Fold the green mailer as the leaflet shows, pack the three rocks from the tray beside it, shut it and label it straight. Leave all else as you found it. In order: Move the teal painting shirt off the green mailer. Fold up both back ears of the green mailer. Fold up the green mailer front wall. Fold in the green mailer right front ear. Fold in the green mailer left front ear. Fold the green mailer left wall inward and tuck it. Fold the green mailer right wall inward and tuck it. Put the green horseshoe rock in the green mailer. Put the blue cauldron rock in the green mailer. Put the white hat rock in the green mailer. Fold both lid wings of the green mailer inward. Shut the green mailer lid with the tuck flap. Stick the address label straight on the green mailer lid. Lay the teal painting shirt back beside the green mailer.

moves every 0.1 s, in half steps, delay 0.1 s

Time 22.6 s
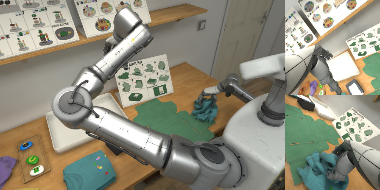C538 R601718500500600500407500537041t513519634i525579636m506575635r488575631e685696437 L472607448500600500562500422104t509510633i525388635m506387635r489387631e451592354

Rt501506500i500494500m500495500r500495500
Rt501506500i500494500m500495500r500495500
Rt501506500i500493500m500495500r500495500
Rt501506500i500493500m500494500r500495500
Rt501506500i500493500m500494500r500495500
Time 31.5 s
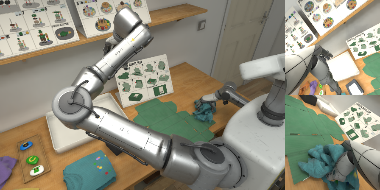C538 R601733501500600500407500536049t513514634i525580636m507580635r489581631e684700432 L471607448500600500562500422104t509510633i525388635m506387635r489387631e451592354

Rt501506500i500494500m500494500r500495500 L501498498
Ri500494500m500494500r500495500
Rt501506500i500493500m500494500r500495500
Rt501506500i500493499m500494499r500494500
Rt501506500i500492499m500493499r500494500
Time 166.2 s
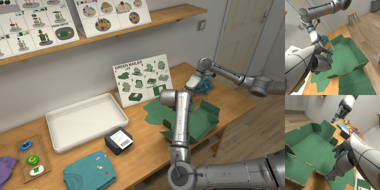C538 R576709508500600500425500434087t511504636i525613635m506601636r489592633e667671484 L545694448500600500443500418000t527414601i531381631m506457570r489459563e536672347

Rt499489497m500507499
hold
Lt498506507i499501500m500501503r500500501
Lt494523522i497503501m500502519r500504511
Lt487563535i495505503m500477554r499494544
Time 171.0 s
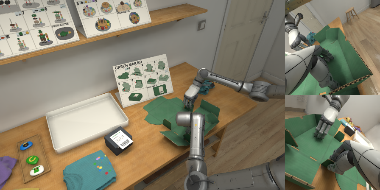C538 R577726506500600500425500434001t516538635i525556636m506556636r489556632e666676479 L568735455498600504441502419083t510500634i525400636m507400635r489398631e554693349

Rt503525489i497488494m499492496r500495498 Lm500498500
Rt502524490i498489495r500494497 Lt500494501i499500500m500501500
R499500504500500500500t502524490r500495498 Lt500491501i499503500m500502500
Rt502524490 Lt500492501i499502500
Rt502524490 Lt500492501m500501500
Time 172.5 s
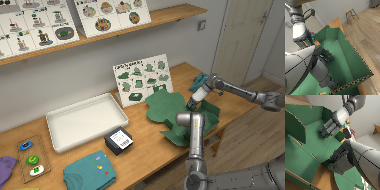C538 R580725503476593527425500434000t517540634i524554635m505555635r489555631e688693474 L568735456498600503441502420083t510500634i526400635m507400635r489398631e554693349

R528514469530500527500t501524490r500496498
R528518469522500517500t501524490 L498534496492500503500
R526522472509500505500t501524489
R521526476493502493500t501524490r500497499
R518526484481502485500t501525490i499491496m500494497 Lm500499501
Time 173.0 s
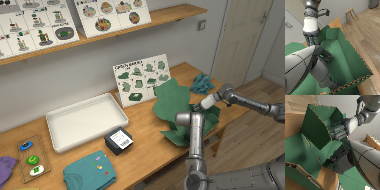C538 R585726497457576549425500433000t517540634i523554635m506554635r489554631e704705462 L568735456499600503440502420084t510500633i526400635m507400635r489398631e554693350

R515524487476500479500t501525490
R512524492476500479500t500525490
R508524494481502483500t500525490r500496498
R507520495487502488500t500524490
Rt500524490
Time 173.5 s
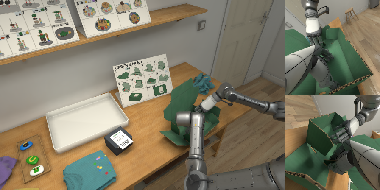C538 R589730493468587537425500434000t517540634i524554635m506554634r489555631e702703465 L568735455499600503440502420084t510500633i526400635m507400635r489398631e554693350

Rt500524490r500497499
R504510501494502497500t500524490
Rt500524490
Rt500524490 Lt500498501m500503501r500506500
Rt500524490 L498504496t500491501i499504501m500505501r500509500
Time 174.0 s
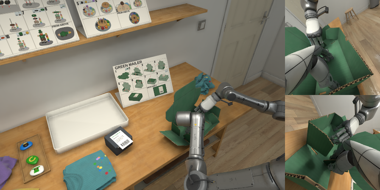C538 R589731492469589534425500434000t517540634i524554635m506554634r488555631e701702466 L568735455499600503440502420084t510500633i526400635m507400635r489398631e554693350

R504510501t500524490 L498454496t501481501i499509501m499508501
Rt499524490m500494498 L503404497496498504500t501474499i499515501m500512500
R506508500t499524490 L507374495t501476497i499514499m500510499r500503500
Rt499524490 L525398482501488499500t499505499i500497499m500501500r500501500e487486499
Rt499524490m500494497 L523446483501484499500t498509500i501495499m500501500r500503500
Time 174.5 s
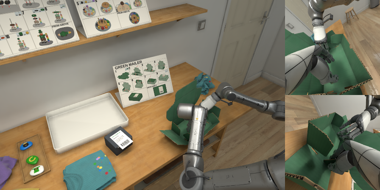C538 R589731492470589534425500434000t517541634i524554635m506555635r488555631e702702466 L568719455497600501441499419046t515474634i524414636m506411635r489407631e549688351

Rt499524490 Lt499507501i501499500m500503500r500506500
Rt499524490 L503498500t500497500i500507500m500508500r500509500
Rt499524490 Li500510500m500510500r500511500
R500500500500500500500t499523490 Lt501497500i500511500m500504500r500505500
Rt498523490 L501498499t500497500i500505500m500504500r500505500
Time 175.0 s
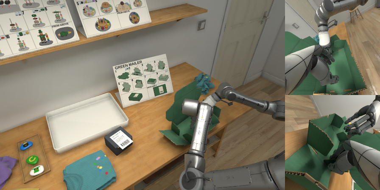C538 R590731492470589534425500434000t517541634i524555635m506555635r488555631e702702465 L571713453497600501447500415046t514480634i525416635m506418635r489417632e549688350

Rt498523490r501496498 Li500504500m500503500r500503500
Rt498523490 Lt500497500
Rt498523490 Lt500494499i500505499m500501500
R504506498t498523490r500496498 L510496492503494500500t501484497i499510498m500504499
R504512498497500497500t498523490 L530484476506480497500t500500501i500499500m500501500
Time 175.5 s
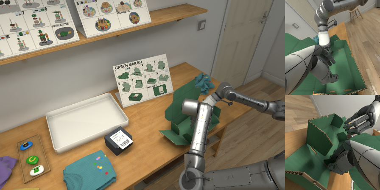C538 R589730492469589534425500434000t517541634i525555635m506555635r489555631e702702466 L571712453497600501447500415036t514475634i525424635m506423635r489422632e549688350

R506516500t498523490 L555482458508464497500t499505501i500496501
Rt498523490r500497499 L575490441510452495500
Rt498523490 L585502436513444495500e594586444
Rt498523491 L589512440515440495500
Rt498523491 L584526455518440495500
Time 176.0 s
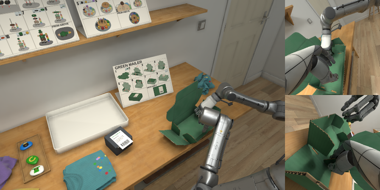C538 R590731492470589534425500434000t517541633i525555635m506554634r489554630e702702466 L585710442499600509478508403035t514475634i525424635m506424635r489422632e562702338

Rt497523491 L574548478524444497500
R503510500t497523490 L564572498530446503500
Rt497523490 L556590516531448507500e664544435
Rt497523490 L542582528526458507500e597520467
Rt497523490 L505544542510480504500e494500522
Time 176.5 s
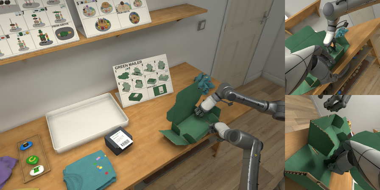C538 R590731492470589534425499434000t517541634i525555635m506555635r489554631e702702466 L602724438491595530528531409036t514476634i525423635m506424635r489422632e602720322

R501510501503500500500t497523490 L470506548493494499500e442490564
R501510499515500511500t497523490m500495498 L464488540480500492500e440486578
R504512496524502521500t497523490 L479488524478500491500e447484568
R507512493528500526500t497522491 L491490513m500499501e454484542
R507510493528500526500t497522491r500496498 L493494507496500499500e467488521
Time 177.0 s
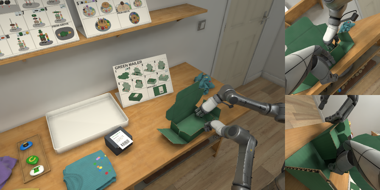C538 R590732492463583542425500434000t517541633i525555635m507555635r489554631e706705462 L599728448490597523537525411036t514476634i525423635m506424635r489423632e595719335

R505512494527500524500t497522491m499494497 Lm500498501
R504512496525500523500t497522490
R504510496522500520500t497522491
R503508497516500515500t497522491
Rt496522491 Lm500499500
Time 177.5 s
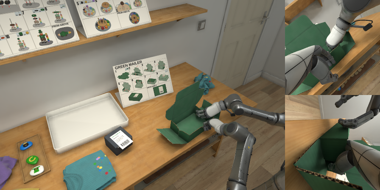C538 R590732492447562558425499434000t517541633i525555635m506555635r489554631e714712451 L598727449491597521537523410036t514476634i525423635m506424636r489423631e591717337

R501508499506500503500t496522491
Rt496522491
Rt496522491
Rt496522491 Lm500499499
Rt496522491
Rt496522491 L499500499
Rt496522491
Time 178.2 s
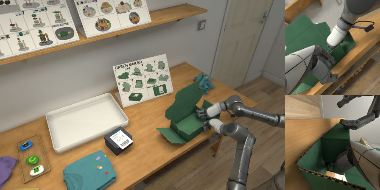C538 R590732492447560560425499434000t517541633i525555635m506555635r489554631e715712450 L598727449491597521537523410036t514476634i525423635m507424634r489423632e591717337

Rt496522491 Lm500498501
Rt496522491
Rt496522491
Rt496522491 L498500496
R500508497t495522491 L477488466496510499500
Rt495522491m500494497 L451474426493522496500
Rt495522491 L422472408493532496500m500501500e391454403
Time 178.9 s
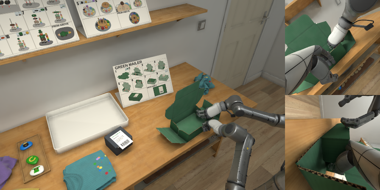C538 R590732492447560560425499434000t517541633i525555635m506555635r489554631e715712450 L596727447491598520535522409037t514476634i525423635m507422635r489423632e588717335

Rt495522491 L405480411497536497500e377432386
Rt495522491 L394488420501536499500e379412380
Rt495522491 L392492426504536498500e388392379
Rt495522491 L392494426504536498500e392372386
Rt495522491 L390492428506536500500
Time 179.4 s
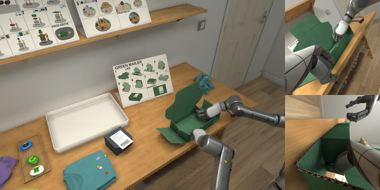C538 R590732492446560560425499434000t517541633i525555635m507555635r489554631e715712450 L569722423499598521503521402036t514476634i525423635m507423635r489423632e559698306

Rt495522491r500497499 L390492428506536500500
Rt495522491 L392492429504538498500
Rt495522491 L401492445506532497500
Rt495522491 L410494465504524498500
Rt495522491r500496498 L421496477501522499500e470432521
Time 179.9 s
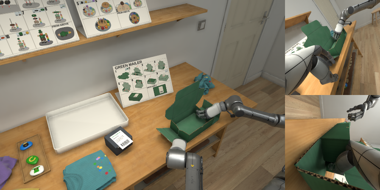C538 R590732492446560560425499434000t517541633i525555635m507555635r489554631e715712450 L542721407507597524473525407036t514476634i525423635m507423635r489423632e536655289

Rt495522491 L426496498503526497500e489506530
Rt494522491 L423502541507534495500
Rt494522491m499493496 L417506579508540494500
Rt494522491 L419508602508540494500
Rt494522491 L437508591507534495500
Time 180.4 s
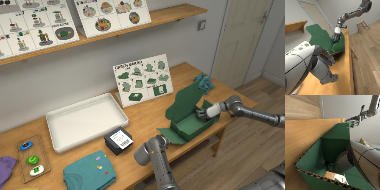C538 R590732492446560560425499434000t517541633i525555635m506554635r489554631e715712450 L521722416517595527449532420036t514476634i525423635m507423635r489423632e531657304

Rt494522491 L470502551
Rt494522491 L495498514499506501500
Rt494522491
Rt494522491 L503500500
Rt494522491
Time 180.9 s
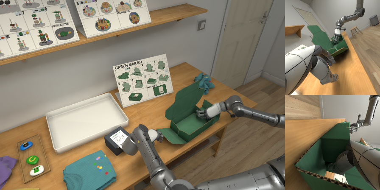C538 R590732492446560560425499434000t517541633i525555635m506554635r489554631e715712450 L515723425522594527440534428036t514476634i525423635m507423635r489423632e530663324

R503508500504500504500t494522491 L510500504501500499500
R501504501507500507500t494522491 L529500510504500496500
R501502501509500508500t493522491 L542490519508502494500e503508503
R501504501t493522491 L545468528512506489500
Rt493522491 L543450533515508487500
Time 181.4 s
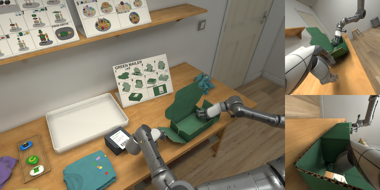C538 R590731492445558561425499434000t517541633i525555635m506554635r489554631e715712449 L521722428525592530440539430036t514476634i525423635m507423635r489423632e531665324

Rt493521491 L546450536515508487500
Rt493521491 L547460537514508488500
Rt493521491 L550474540514510488500
Rt493521491 L556484545512510487500e511520542
Rt493521491 L560494549512508487500e514524545
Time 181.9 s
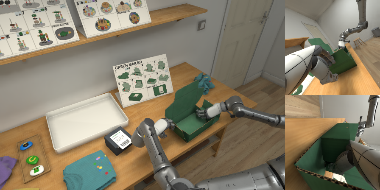C538 R590731492445557561425499434000t517541633i525555635m506554635r489554631e715712449 L533712438538584539441554441036t514476634i525423635m507423635r489423632e532668328

Rt493521491 L563500549511506488500
Rt492521491 L562508545509504490500
Rt492521491 L556510540508502494500
Rt492521491 L544512532
Rt492521491 L534514525499500501500
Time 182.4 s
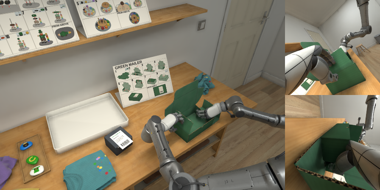C538 R590731492445557561425499434000t517541633i525555635m506554635r489554631e715712449 L548713450547577544444564448035t514476634i524426635m507423635r489423632e537675337

Rt492521491 L528518520493500507500i501496501
Rt492521491 L523520516487500515500i501495501e489480515
Rt492521491 L518518510477498525500i501495501
Rt492521491 L512512508472498531500i500496501
Rt492521491 L509508505473500530500t500499500i500500501
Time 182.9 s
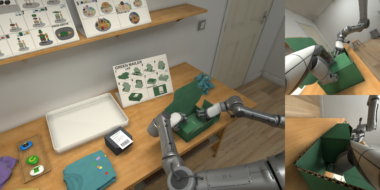C538 R590731492445558561425499434000t517541633i525555635m506554635r489553631e715712449 L553718454537587534437550441037t514476634i525422635m506423635r489423632e535672341

Rt492521491 L506506503477500525500i500501500
Rt492521491 L504504501481500524500i500502499
Rt492521491 L502506504481500524500
Rt492521491 L496514510476500527500
Rt492521491 L495522514473500530500
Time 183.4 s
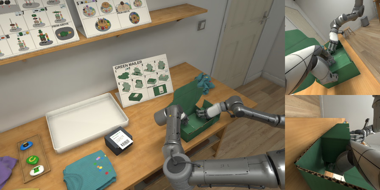C538 R590731492445558561425499434000t517541633i525555635m506554635r489553631e715712449 L553720454516598515428522434036t514475634i525423635m507423635r489423632e531661346

Rt492521491 L498530511477500525500e504474552
Rt492521491 L502528504484500518500
Rt492521491 L501516499492500509500m500502500
Rt492521491
Rt492521491
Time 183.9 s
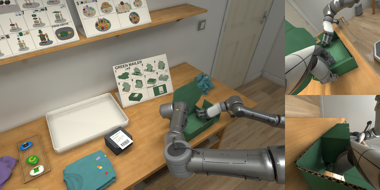C538 R590731492445558561425499434000t517541633i525555635m506554635r489554631e715712449 L552726456501600500426501432036t514475634i525423635m507422635r489423632e531656356

Rt492521491
Rt492521491 L501502499499500501500t500498500i500502500m500501500r500503500
Rt492521492 L504506501496502504500t501496500i500504500r500505500
Rt492521492 L504508504493504507500r500505500
Rt492521492 L504510501491506510500t501496500i500498500r500499500
Rt492521491 L501510499491506510500t500494499i499502500m500502500r500501500
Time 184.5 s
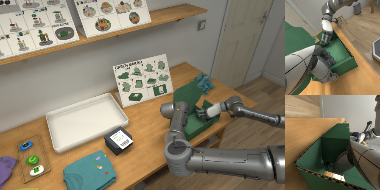C538 R590731492445558561425499434000t517541633i525555635m506554635r489554631e715712449 L552727456498600498425497433032t515473634i525426635m507423635r489426631e532656358

Rt492521491 L501510499491504510500t500494499
Rt492521491 L501510499491504510500t500494498i499506499m500503499
Rt492521491m500493496 L501510499493506510500t500493498i500505499m500503499r500502499
Rt492521492 L503508497495506509500t500492498i500505499m500503499
Rt492521492 L504508498493504507500t500492499
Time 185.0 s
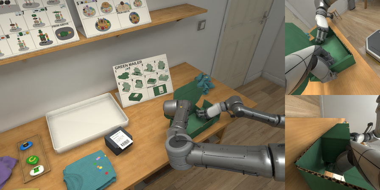C538 R590731492445557561425499434000t517541633i525555635m506554635r489554631e715712449 L552730456488599490423485438025t516469633i524429634m507426635r489427631e533654363

Rt492521491 L504508498493504507500t499491498i500504499
Rt492521491 L503506497t500490498m500502500
Rt492521491 L501506496500502500500t500488497i500505500
R500506500t492521491 L498504496504502496500t500486496i500505499m500502499
Rt492521491 L498502496507502493500t500485496i500507499m500503499
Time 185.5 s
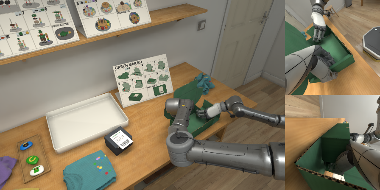C538 R590731492445557561425499434000t517541633i525555635m506554635r489554631e715712449 L552730456484598488422480441023t516468633i524430634m507428634r489428630e533653365

Rt492521491 L498502493508500488500t500484495r500501500
Rt492521492 L498500493509500487500t500484495i499509498m500504499
Rt492521492 L500498494511502485500t500483495i499511497
Rt492521492 L498496496512502484500t499483495i499512497m499505499r500501500
Rt492521491 L498496496512500484500t499482494i499513496
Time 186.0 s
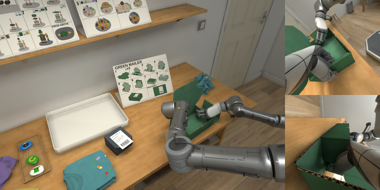C538 R590731492445557561425499434000t517541633i525555635m506554635r489554631e715712449 L551730455494600495420492440020t516466633i525430635m507429634r489429630e532656360

Rt492521491 L500494497512500484500t499481494i499514496m500506498r500501500
Rt492521491 L500494497512500484500t499480494i498515496m500507498r500502500
Rt492521492 L497494497512500484500t499479493i498515495
Rt492521492 L498494496511500485500t499478492i498516495m500507498r500502500
Rt492521492 L500494497511500485500t499477491i498517494m500508497r500503499
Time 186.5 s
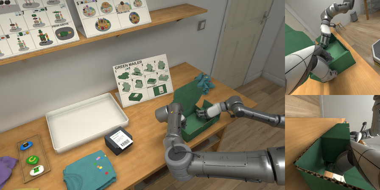C538 R590731492445557561425499434000t517541633i525555635m506554635r489554631e716712449 L551729455508599506421510440017t516464633i525431635m506430635r489430631e532660355

Rt492521491 L500496497512500484500t499476491i498518494m500509497e504514493
Rt492521491 L499496499511500485500t499475490i498518493r500504499
Rt492521491 Lt499476491
Rt492521491 Lt499477491
Rt492521491 Lt498478491r500503500
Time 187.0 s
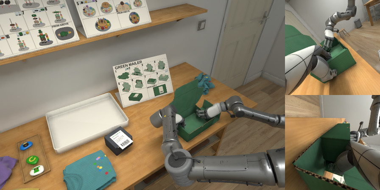C538 R590731492445557561425499434000t517541633i525555635m506554635r489553631e716712449 L550728455519597514423524441010t517461632i525435635m507434634r489433630e533663352

Rt492521491 L506498500t498479491i498513495
Rt492521492 Lt497480492
Rt492521492 L504496498505500494500t497479492i498513495m499505498r500503499
Rt492521492 L501496499509500490500t497479492
Rt492521491 L501496499511500485500t497479492r500503499
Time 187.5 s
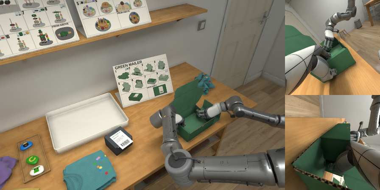C538 R590731492445557561425499434000t517541633i525555635m506554635r489553630e716712449 L550728454520597516423526442005t517459632i525437634m507436633r489435630e533664352

Rt492521491r500498499 L501494499512500484500t496480492i498514495m500506498
Rt492521491 L501496499511500485500t496480492
Rt492521491 L501496499509500487500t496480492r500504499
Rt492521491i498489495 L501496499507500490500t495480492
Rt492521492 Lt495480492
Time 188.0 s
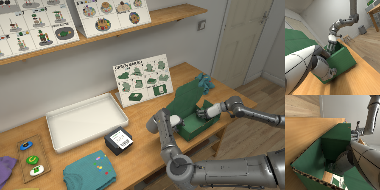C538 R590731492445557561425499434000t517541633i525556635m506554635r489552630e716712449 L550727454532592524427540445005t517458632i525437635m506436634r489435631e535669350

Rt492521492 Lt495480491r500505498
Rt492521491 Lt495479491
Rt492521491 L503496500501500499500t494480492
Rt492521491 L503500503493500510500t494480492
Rt492521491 L506504505483500522500t494480492
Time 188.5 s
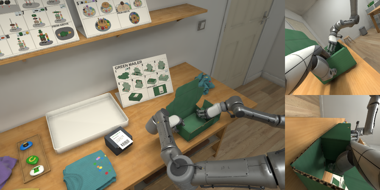C538 R590731492445557561425499434000t517541633i525555635m506554635r489552630e716712449 L550727454533591525427541445005t517458632i525437634m506437634r489435631e535669350

Rt492521491 L506506508477500531500t494480492
Rt492521491 L506508508476500532500t493480492i498513495e488454535
Rt492521491 L507508507477500531500t494478491m500506497
Rt492521492 L507510504481500526500t493477491m500505498
Rt492521492 L509512502484500523500t493476490
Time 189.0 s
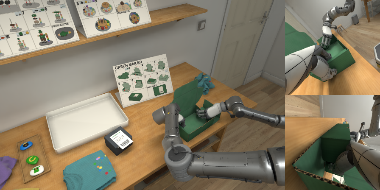C538 R590731492445557561425499434000t517541633i525555635m506554635r489553630e716712449 L550729455509599506420511440004t517459633i525439634m506438633r489438630e532659356

Rt492521492 L507516501484498521500t493476490
Rt492521491 L504516501488500513500t493476490r500501500
Rt492521491 Lt493476490
Rt492521491 L501516499499500501500t503473488i497512495
Rt492521491 Lt503473488
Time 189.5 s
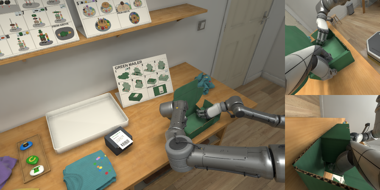C538 R590731492445557561425499434000t517541633i525555635m506554635r489553630e715712449 L551730456495600496420493440004t517460633i525440634m507439633r489439630e532655361

Rt492521491 Lt503473488
Rt496517494i498491496m500495497r500498499 Lt503473488
Rt497508498i499496499m500498499r500499500 Lt503473488
R501504499501500501500t500499500i500501500m500501500r500501500 Lt503473488
R501502499500500500500 Lt503473488
R501502499499500499500i500501500m500501500r500501500 Lt503473488
R501500499499500499500t500500499i500501500m500501500r500501500 Lt503473488
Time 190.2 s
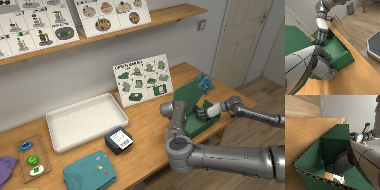C538 R590731492446558561425499434001t517538634i526557635m506555635r489554631e715712449 L551730456494600496420493440004t517460633i524440633m507439633r489439630e532655361

R500496500497500497500t500499500i500502500m500502500r500503500 Lt503473488
R500494500496500496500t499494500i500507500m500507500r500508500 Lt503473488
R500494500494500497500t498490501i500512500m500512500r500510500 Lt503473488
Rt498488500i500514500m500515500r500514501 Lt503473488
R501500501499500499500t498489500i499513500m500513500r500516501 Lt503473488
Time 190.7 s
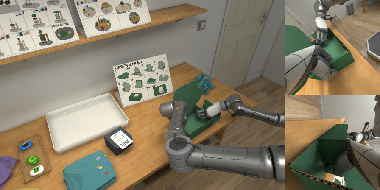C538 R590731492447562559425499434014t516533634i526564635m506562635r489561630e714712451 L551730456494600496420493440004t517460633i524440633m507439633r489439630e532655361

R501500501t499494500m500509500r500511500 Lt503473488
Rr500506500 Lt503473488
Rt500501500m500502500r500502500 Lt503473488
R504494498494502495500t500502500 Lt503473488
R510480495479504484500e483490519 Lt503473488
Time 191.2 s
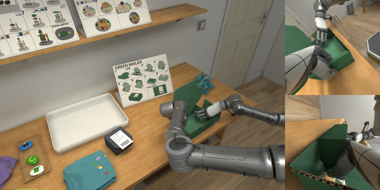C538 R590731492448562558425499434037t514523634i525577635m506576635r488576631e714711451 L551730456494600496420493440004t517460633i524440633m507439633r489439630e532655361

R514472494468506476500e472482534 Lt503473488
R515476495463510469500e464478540 Lt503473488
R518484495462514468500 Lt503473488
R518486492460512467500 Lt503473488
R519486485460510467500 Lt503473488
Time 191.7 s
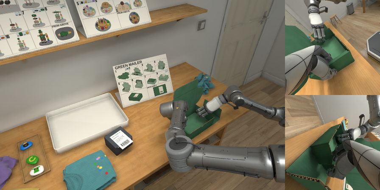C538 R594727490464582544421498439036t514525634i525577635m506576635r488577631e708707458 L551730456494600496420493440004t517460633i524440633m507439633r489439630e532655361

R523486475459506468500 Lt503473488
R517490467462502474500 Lt503473488
R497492470474500481500 Lt503473488
R479498476485500489500 Lt503473488
R471498479 Lt503473488
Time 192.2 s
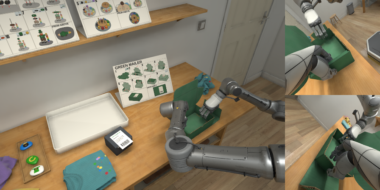C538 R599725482490599514417500444036t514525634i525577635m506576635r488577631e701702465 L551730456494600496420493440004t517460633i524440633m507439633r489439630e532655361

R483484492497500497500 Lt503473488
R511444524491502495500e483476528 Lt503473488
R540420558485504492500e497462545 Lt503473488
R562430580483508492500 Lt503473488
R581458589484512494500 Lt503473488
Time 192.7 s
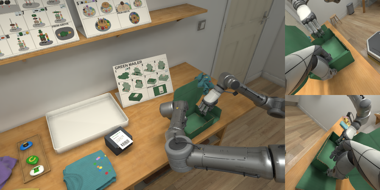C538 R599715485495600507416500445036t514525634i525577635m506576635r488577631e696698470 L551730456494600496420493440004t517460633i524440633m507439633r489439630e532655361

R596484587489514501500 Lt503473488
R599516576493514505500 Lt503473488
R578556557496506504500e559514486 Lt503473488
R547584537497498500500e529518480 Lt503473488
R516594515501492496500 Lt503473488
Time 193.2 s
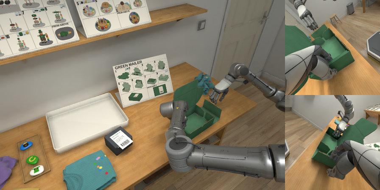C538 R621715504495600498412494454036t514525634i525577635m506576635r488577631e712695475 L551730456494600496420493440004t517460633i524440633m507439633r489439630e532655361

R497584500505490494500 Lt503473488
R490566493505492494500 Lt503473488
R488542492504496493500 Lt503473488
R494520495 Lt503473488
Lt503473488
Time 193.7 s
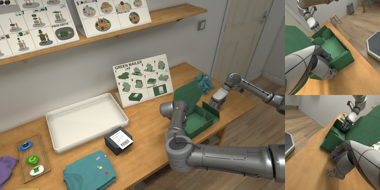C538 R622734506499600499415499448036t514525634i525577635m506576635r488577631e711698471 L551730456494600496420493440004t517460633i524440633m507439633r489439630e532655361

Lt503473488
R500500500m501501501 Lt503473488
R497500497m501502501 Lt503473488
R487502494 Lt503473488
R482504490 Lt503473488
